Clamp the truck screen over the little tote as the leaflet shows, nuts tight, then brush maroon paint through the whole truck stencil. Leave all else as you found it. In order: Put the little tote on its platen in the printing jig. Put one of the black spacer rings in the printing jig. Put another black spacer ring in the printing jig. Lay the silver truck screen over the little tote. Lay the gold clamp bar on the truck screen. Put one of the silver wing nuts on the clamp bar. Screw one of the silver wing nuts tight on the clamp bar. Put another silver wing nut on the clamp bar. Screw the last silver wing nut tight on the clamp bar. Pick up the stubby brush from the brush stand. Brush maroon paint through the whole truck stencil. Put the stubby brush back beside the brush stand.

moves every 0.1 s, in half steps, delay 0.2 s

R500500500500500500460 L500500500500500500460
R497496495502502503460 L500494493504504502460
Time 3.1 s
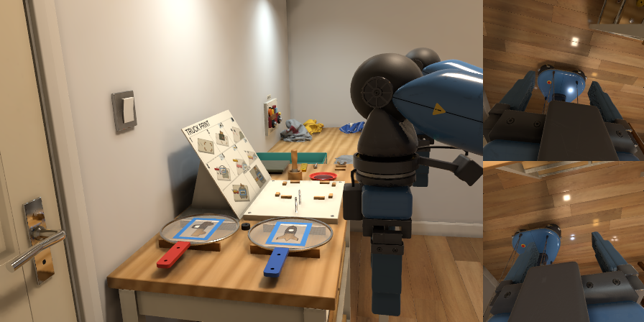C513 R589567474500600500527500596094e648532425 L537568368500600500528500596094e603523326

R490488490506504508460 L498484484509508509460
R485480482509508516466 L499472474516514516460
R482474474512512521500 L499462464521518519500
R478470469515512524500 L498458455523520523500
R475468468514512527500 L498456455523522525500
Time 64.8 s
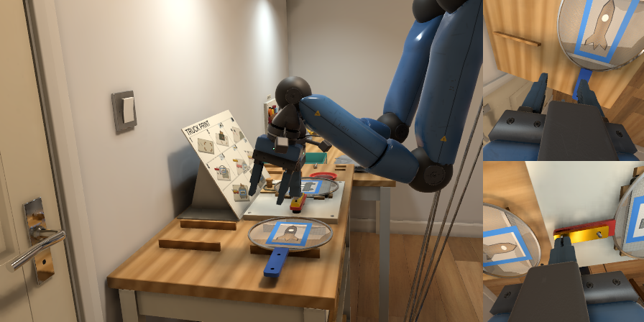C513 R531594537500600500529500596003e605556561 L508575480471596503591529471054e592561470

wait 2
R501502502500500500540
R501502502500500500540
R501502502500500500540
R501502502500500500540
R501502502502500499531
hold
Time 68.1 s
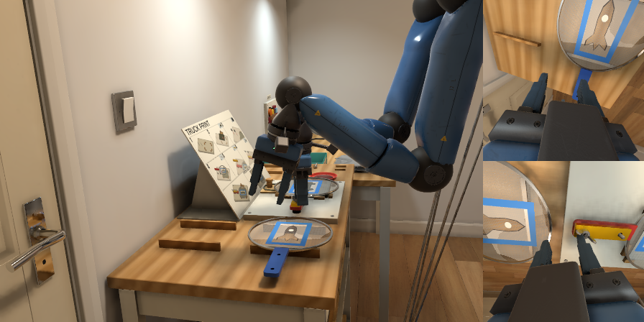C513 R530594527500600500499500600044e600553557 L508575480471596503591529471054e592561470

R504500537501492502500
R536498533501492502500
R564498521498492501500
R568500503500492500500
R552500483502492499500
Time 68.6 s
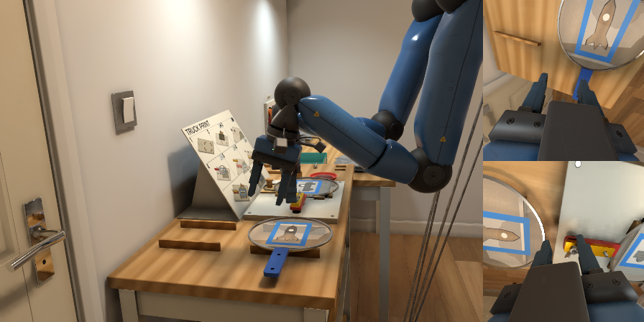C513 R528594534500600500492500600044e602554559 L507575479471596503591529472054e592561470

R524500468500492500500
R499500464500492500500
R473500465500492500500
R444500473500492500500
R437498491500492500500
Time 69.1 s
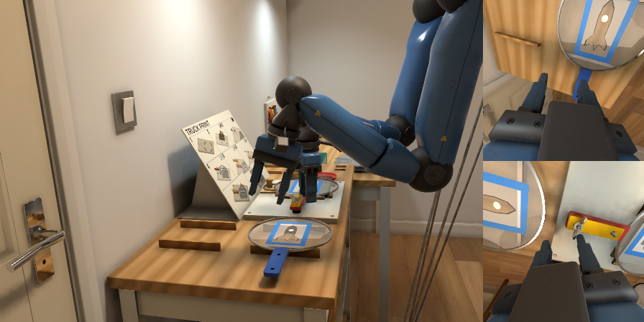C513 R538594529500600500484500599045e608556559 L508575480471596503591529471054e592561470

R445500509498490501500
R472502527498490501500
R499500537500492500500
R529498538500492500500
R557498533500492500500
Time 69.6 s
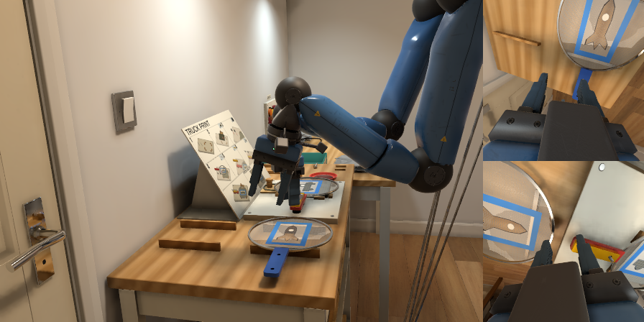C513 R527594530500600500476500597044e600553558 L508575479471596503591529472054e592561470

R565500515500492500500
R555500495500492500500
R532500475500492500500
R506500464502492499500
R480500461502492499500
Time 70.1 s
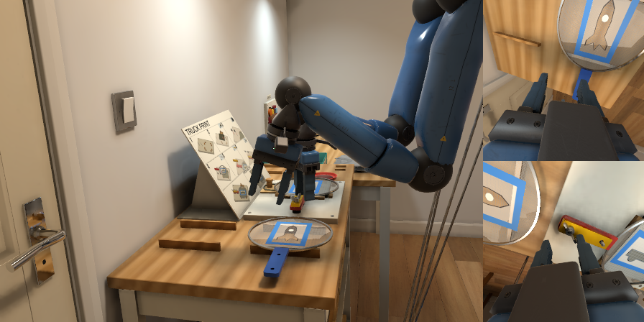C513 R539594534499600499468500595045e611558562 L508575480471596503591529471054e592561470

R450500464500492500500
R441498478498492501500
R439498494497490502500
R466502521500490500500
R490500534498490501500
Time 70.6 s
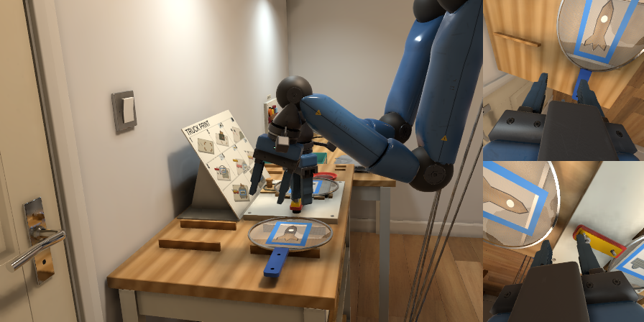C513 R531594527500600500462500592044e601554557 L508575480471596503591529471054e592561470

R516498540
R540498540
R536502531501498502500
R509506520
R487508509
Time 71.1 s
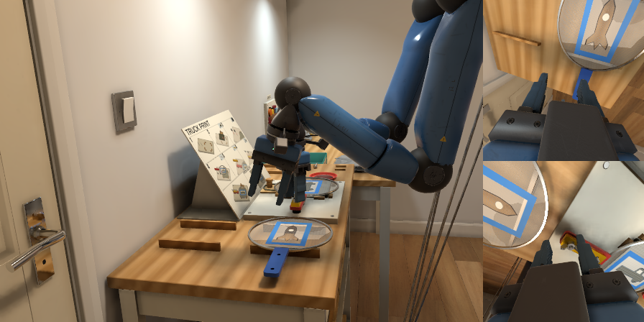C513 R532594534500600499457501590044e605556560 L508575479471596503591529472054e592561470

R485512503
R492510499
hold
hold
hold
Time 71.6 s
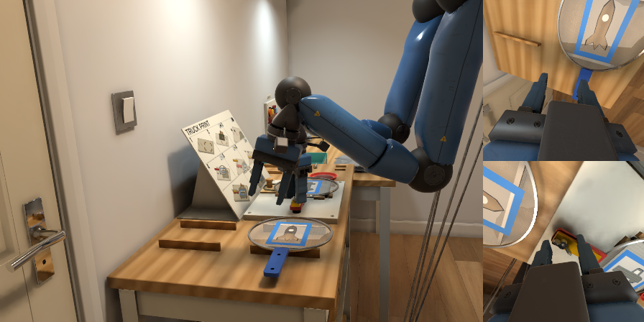C513 R531597537500600500456500590044e606556562 L508575480471596503591529471054e592561470

R500500500
R500500500500500500460 L500500500
R500500500500500500460
R500500500500500500460
hold
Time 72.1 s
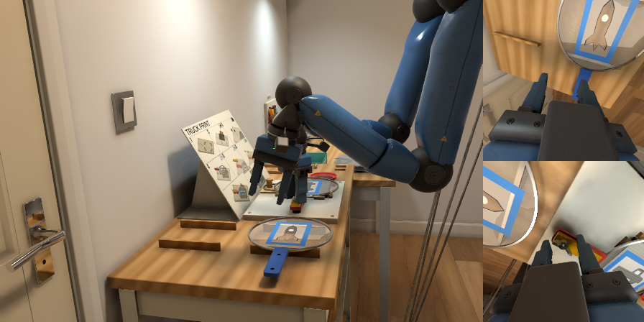C513 R531597537500600500456500590044e606556561 L508575480471596503591529471054e592561470

R500500500500500500471
hold
R500500503500506500500
R500500503500530500500
R500500503500556500500
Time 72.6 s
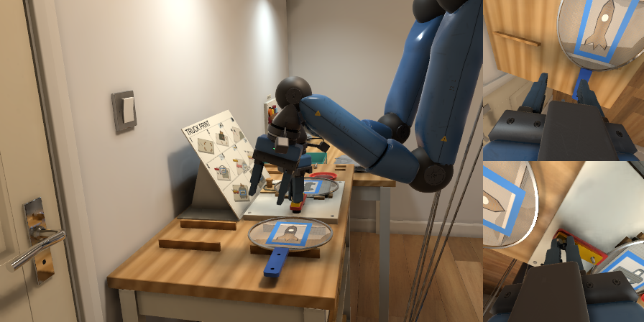C513 R531597537500600500457500590013e606556561 L508575479471596503591529471054e592561470

R500500503500576500500
R500500503500588500500
R500500503500592500500
R500500503500592500500
R500498503500592500500
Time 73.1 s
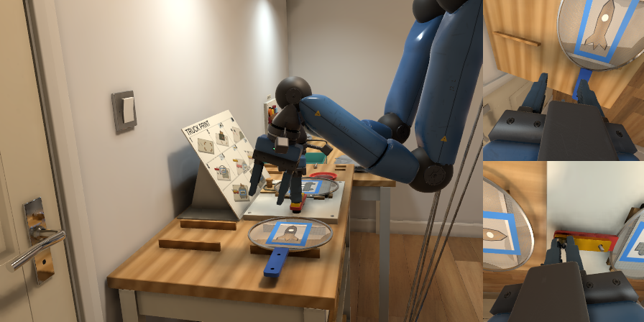C513 R531597537500600500517500598013e606556561 L508575480471596503591529471054e592561470

R500498503500594500500
R500498503500596500500
R500498503500596500500
R500498503500596500500
R500498503500598500500
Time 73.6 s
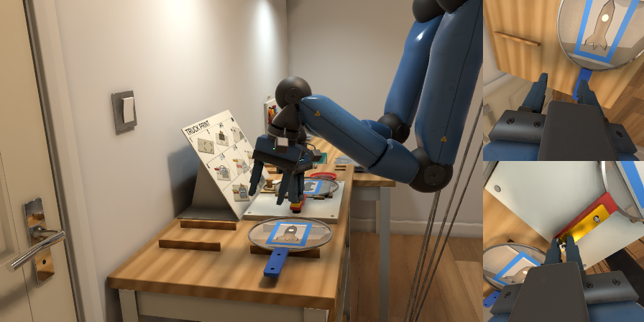C513 R532597537500600500580500560013e606556561 L508575480471596503591529471054e592561470

R500498503500600500500
R500498503501596502500
R500498503501582502500
R500498503501566502500
R500498500500542500500
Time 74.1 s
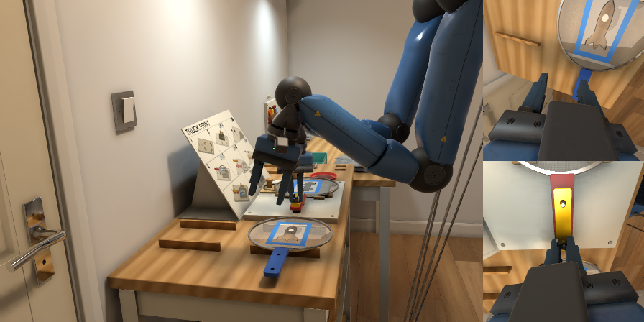C513 R532597537500600500597500474015e606556561 L508575480471596503591529471054e592561470

hold
hold
R500500500498510501526
hold
hold
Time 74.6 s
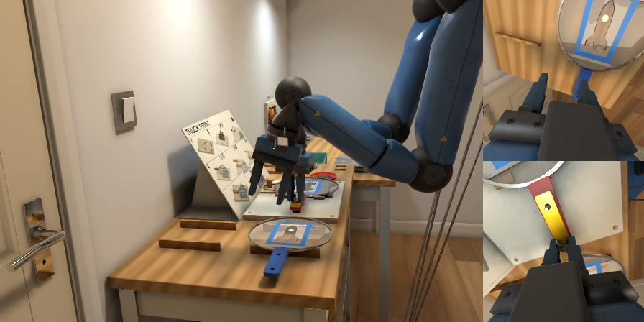C513 R532597537500600500589500455018e606556561 L508575480471596503591529471054e592561470

R500500500500508500500
hold
R500498500
R501496502
R505482514501500502500
